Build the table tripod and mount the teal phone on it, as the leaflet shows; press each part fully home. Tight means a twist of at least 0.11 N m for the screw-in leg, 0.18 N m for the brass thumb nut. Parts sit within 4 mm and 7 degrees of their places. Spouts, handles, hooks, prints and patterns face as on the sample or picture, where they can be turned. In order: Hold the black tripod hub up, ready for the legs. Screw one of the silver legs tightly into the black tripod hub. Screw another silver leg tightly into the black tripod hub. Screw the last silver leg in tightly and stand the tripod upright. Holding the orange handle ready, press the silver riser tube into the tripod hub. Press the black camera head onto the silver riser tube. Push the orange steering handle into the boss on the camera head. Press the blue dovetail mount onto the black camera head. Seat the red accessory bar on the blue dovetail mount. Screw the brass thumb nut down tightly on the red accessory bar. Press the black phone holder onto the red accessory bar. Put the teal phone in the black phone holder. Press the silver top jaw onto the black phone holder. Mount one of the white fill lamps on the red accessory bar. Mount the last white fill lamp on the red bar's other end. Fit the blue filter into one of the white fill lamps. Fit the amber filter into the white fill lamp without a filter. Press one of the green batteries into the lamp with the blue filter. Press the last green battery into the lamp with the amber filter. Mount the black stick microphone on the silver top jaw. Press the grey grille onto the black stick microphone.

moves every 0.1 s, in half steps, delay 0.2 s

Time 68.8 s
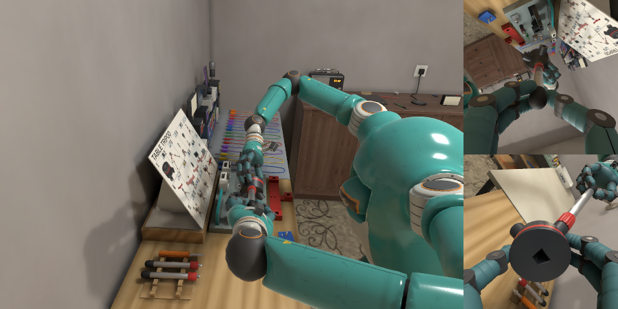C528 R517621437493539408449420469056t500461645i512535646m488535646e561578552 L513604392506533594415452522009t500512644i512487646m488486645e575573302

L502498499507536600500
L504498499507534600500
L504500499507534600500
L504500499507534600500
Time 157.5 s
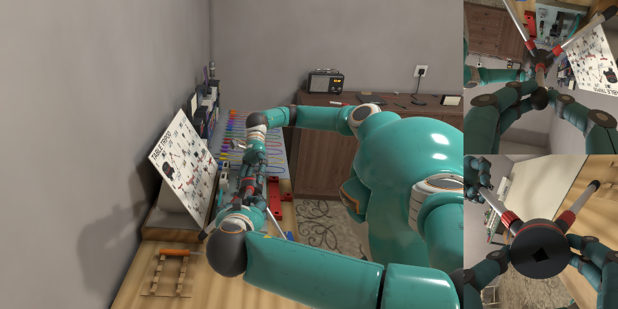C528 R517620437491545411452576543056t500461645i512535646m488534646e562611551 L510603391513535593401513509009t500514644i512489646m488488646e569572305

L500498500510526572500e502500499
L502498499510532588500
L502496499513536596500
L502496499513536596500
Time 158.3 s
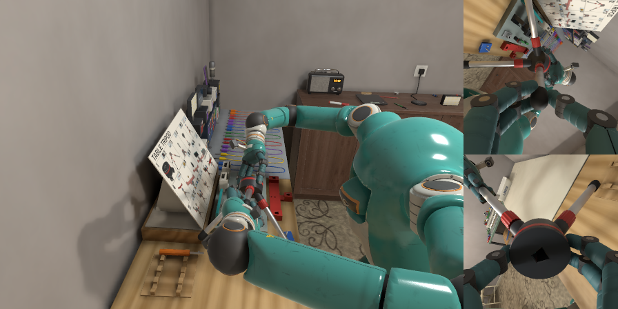C528 R517620437491544411452576543056t500461645i512535646m488534646e561612551 L510602392512535593452420536009t500514644i512489646m488488646e570574304

L502498499510526572500
L502500499507518548500
L501500498505514534500
L501498498505512532500
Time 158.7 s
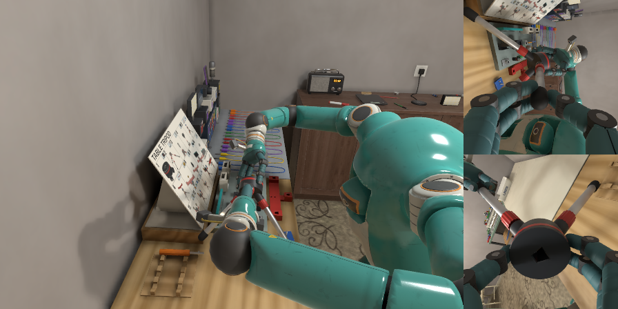C528 R517620437491544411452576543056t500461645i512535646m488534646e561612551 L510602392511535593517407533009t500514644i512489646m488488646e571575304

L499498498505512532500
L502498499504514536500
L501500498506522559500
L501502498510530578500
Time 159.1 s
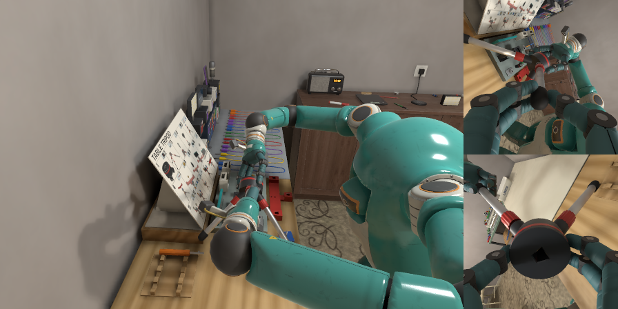C528 R517620437491544411452576543056t500461645i512535646m488534646e561612551 L511602391512535593543414527009t500514644i512489646m488488646e571576304

L501500498512530578500
L501500498509524562500t500475487i500521490m500521491
L501500498506516542500t500491496i500508497m500507497
L501500498503510526500t500501500i500499500m500499500
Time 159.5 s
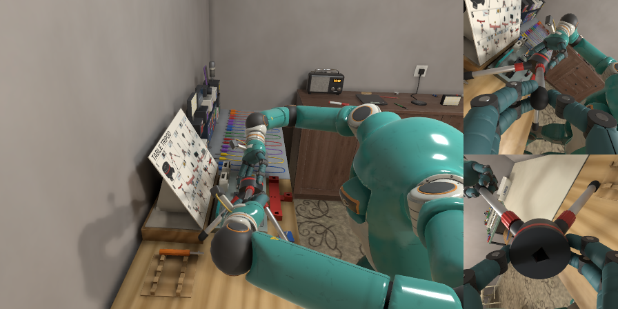C528 R517620437491544411452576543056t500461645i512535646m488534646e561612551 L511603391512535593583445511009t500514644i512489646m488488646e571577303

Lt500502500i500498500m500498500
L500498500501502504500t500503500i500497500m500497500
Lt500503500i500497500m500496500
L500500500t500505500i500493499m500494500
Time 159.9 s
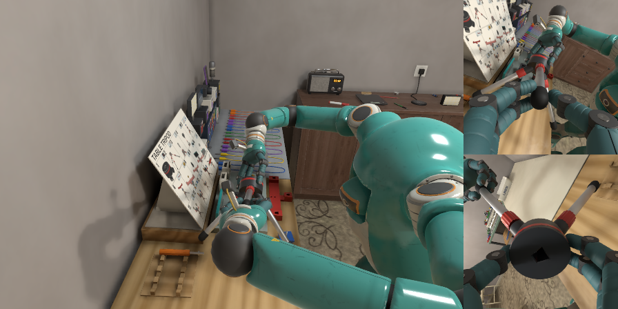C528 R517620437491545411452576543056t500461645i512535646m488534646e561612551 L511603391511535593593464502013t500517645i512486647m488486646e571578303

L500500500500500500500t500503500i500492499m500493500
Li500494500m500495500
L500500500500498494500t500501500i500498500m500498500
L500500500498494484500
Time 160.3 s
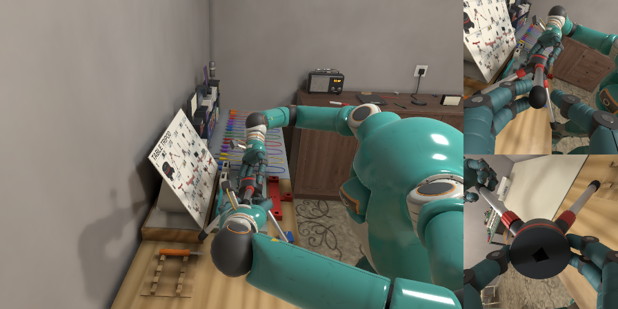C528 R517621437491545411452576543056t500461645i512535646m488534646e562612551 L511603391512535593593464502023t500521645i512480646m488480646e571578303

L500500500495488466500i500501500m500501500
L500498500494480450500e501490502
L500498500492472427500
L500498500489466410500
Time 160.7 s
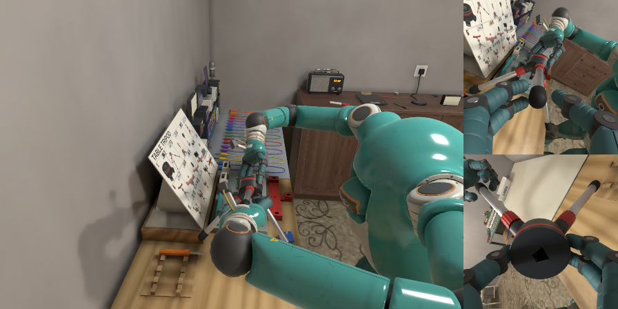C528 R517620437491545411452576543056t500461645i512535646m488534646e562612551 L511603391512535593588453507026t500522645i512478646m488478646e571578303

L499500502487464402500
L498500501487464402500
L498500501487462402500
L498500501487462402500e497488505
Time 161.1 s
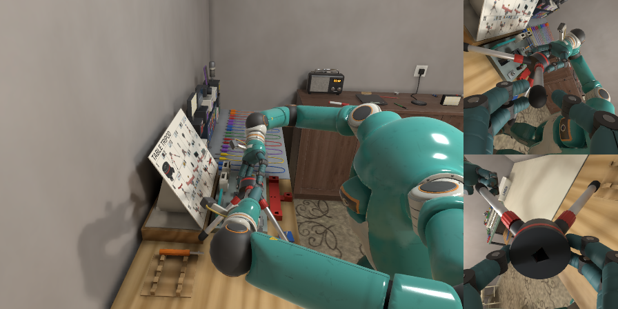C528 R517621437491545411452576543056t500461645i512535646m488534646e562611551 L511602391512535593541413527026t500522645i512479646m488479646e571576303

L498498501487462404500
L498500501487462402500
L500502500489464401500
L499502498490466405500
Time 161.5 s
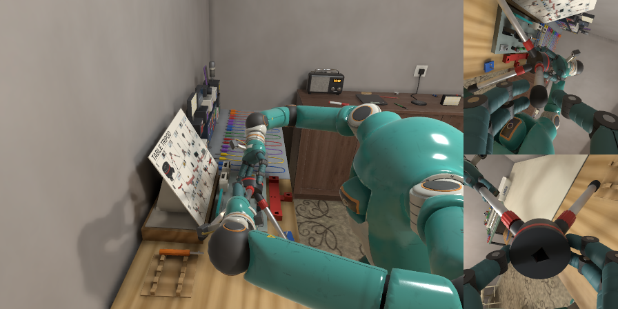C528 R517621437491545411452576543056t500461645i512535646m488534646e562612551 L510602391512535593466414537026t500522645i512479646m488479646e570574304

L499500498490472428500
L500500500493482454500
L500500500495486466500
L500502500497488468500e499494502
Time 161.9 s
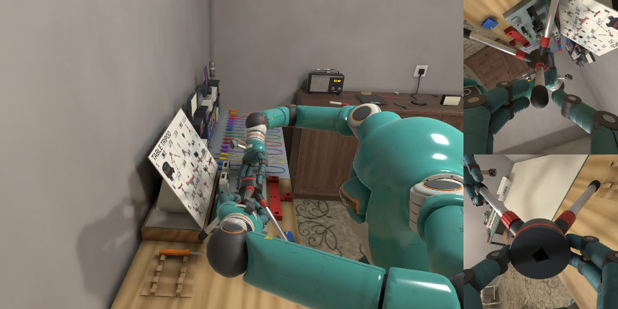C528 R517620437491545411452576543056t500461645i512535646m488534646e562611551 L510603391512535593414457527026t500522645i512479646m488479646e570574304

L500500500497488468500
L500500500496486464500
L500502500492478442500
L500502500489470416500
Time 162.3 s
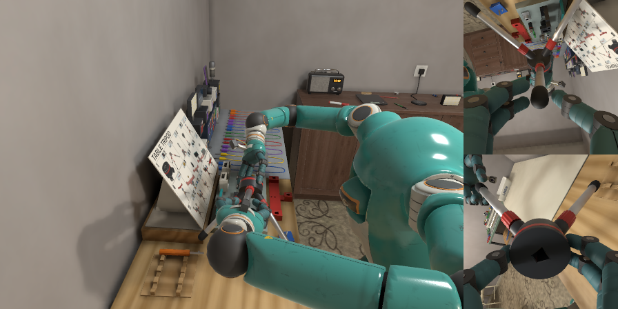C528 R517620437491545411452576543056t500461645i512535646m488534646e562611551 L510603391512535593404481519026t500522645i512479646m488479646e570573305

L500500500487464404500
L502502499487462402500e501486504
L501502498487462402500
L502500499489464401500
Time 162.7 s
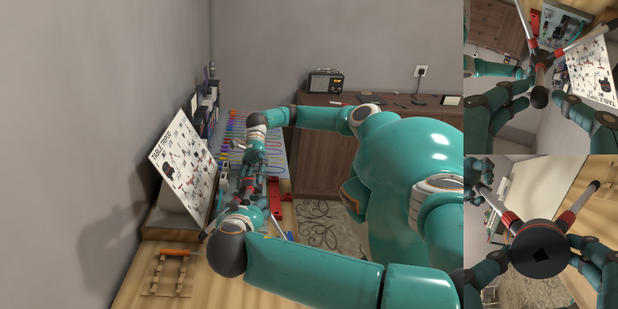C528 R517620437491545411452576543056t500461645i512535646m488534646e562611551 L510603391512535593407536499026t500522645i512479646m488479646e570572305

L502500499489464401500
L502500499488464406500
L504500499490472428500
L504500499495482454500
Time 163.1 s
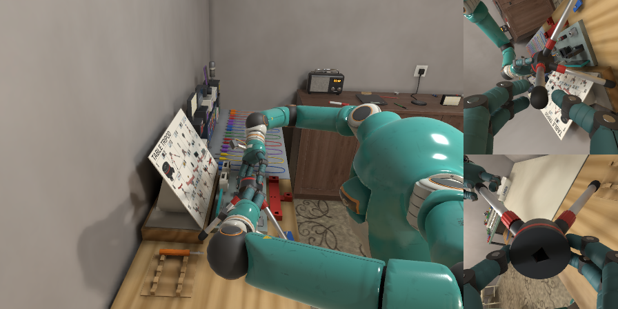C528 R517620437491545411452576543056t500461645i512535646m488534646e562611551 L510603391512534593457587474026t500522645i512479646m488479646e570570305

L502500499497488466500
L500500500495488466500
L501500502495488468500
L502500501496486464500
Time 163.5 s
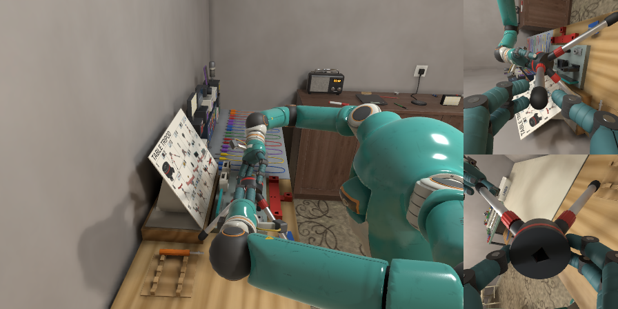C528 R517620437491545411452576543056t500461645i512535646m488534646e562611551 L510603391512534593501594465026t500522645i512479646m488479646e570570305

L502500499494478441500e501488504
L502498499490470420500
L502498501490472422500
L502500499492476436500t500497500i500504500m500504500
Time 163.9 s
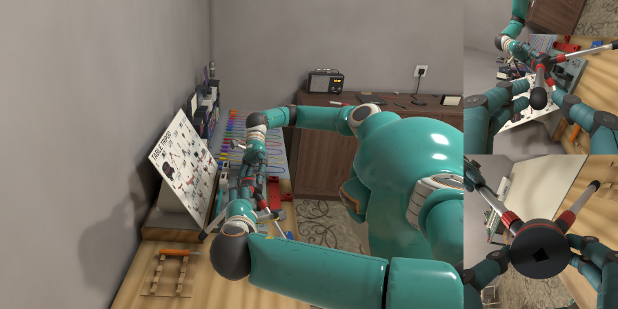C528 R517621437491545411452576543056t500461645i512535646m488534646e562612551 L511604391512534593535587464026t500522645i512479646m488479646e571568306

L500500500494484458500m500505500
L500498500497490476500t500496500i500504500
Lt500496500i500504500m500505500
L500500500499500498500i500504500m500505500
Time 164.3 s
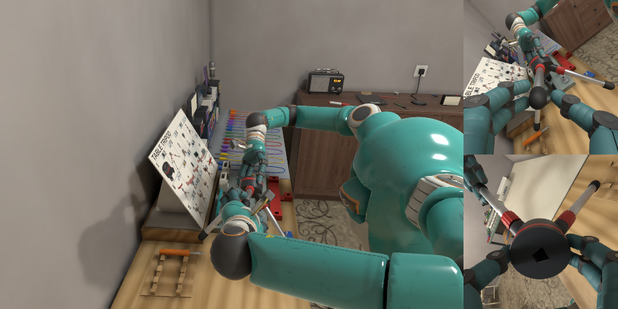C528 R517620437491545411452576543056t500461645i512535646m488534646e562612551 L511603391512534593575558469022t500520645i512481646m488481646e571567306

Lt500496500i500504500m500505500
Lt500501500i500504500m500500499
Li500504500m500499499
Li500505500
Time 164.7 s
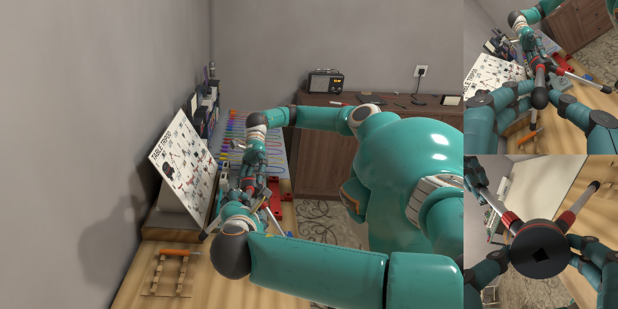C528 R517620437491545411452576543056t500461645i512535646m488534646e562612551 L511603391512535593578554470015t500517645i512485646m488485647e571567306

L502500501501500502500i500500499
L501500502500502508500t500488496i500507497m500508498
L500500500502506516500t500482493i500511495m500513496
L500502500505514534500t500482493i500513495m500514495
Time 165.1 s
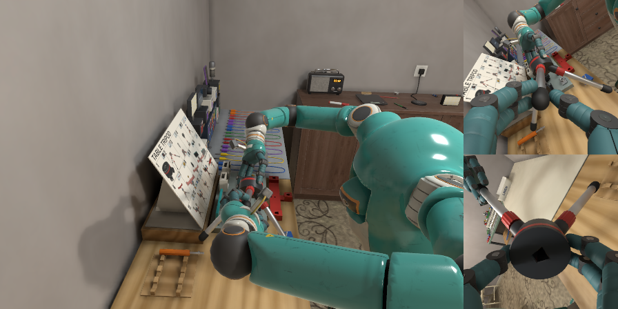C528 R517621437491545411452576543056t500461645i512535646m488534646e562612551 L511603391512535593578555470015t500518645i512488646m488484646e571567306

L499502498506520552500t500481491i500515493m500517493
L498500499508526571500t500478489i500517492m500520492
L498500501510532587500t500478488i500517492m500520491
L498500501512536594500t500476487i500518491m500521490
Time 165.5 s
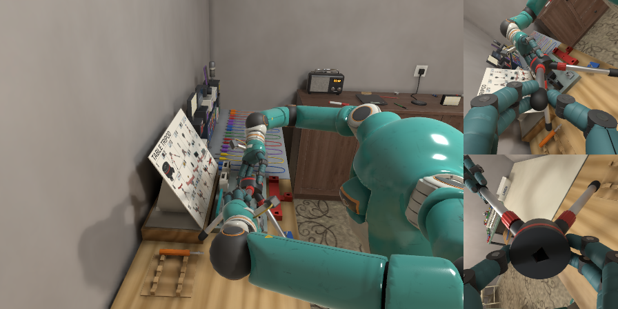C528 R517620437491545411452576543056t500461645i512535646m488534646e561611551 L511604391512534593554576465010t500514645i512490645m488486646e570568306

L498500499513536596500i500519491m500522490
L498500499513536596500t500475487e500500500
L500500500513536596500t500475486m500523489
L498498501513536596500t500474486i500520490
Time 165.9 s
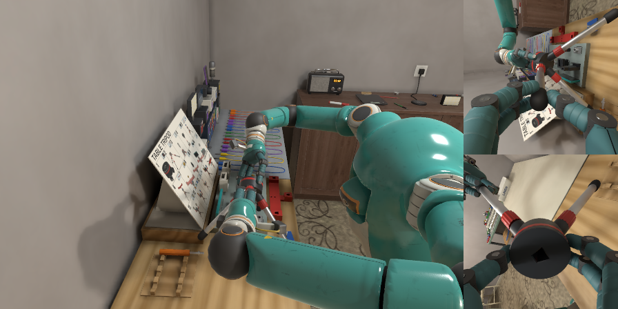C528 R517620437491545411452576543056t500461645i512535646m488534646e561611551 L510604391512534593484593468009t500514644i512490645m488486646e570570305

L498500501513536596500t500474485m500524488
L498498501513534596500t500473485i500521490
L500498500513534596500t500472484m500525488
L500496500511536597500i500521489
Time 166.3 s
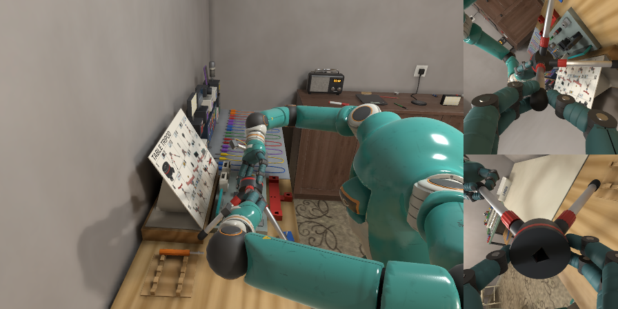C528 R517620437491545411452576543056t500461645i512535646m488534646e562611551 L510603391512534593421560489009t500514644i512491645m488486646e570571305

L500496500511536597500t500471483i500522489m500526487
L500498500513536596500e500500500
L502498499513536596500t500470482i500522488m500527486
L502496499513536596500i500523488
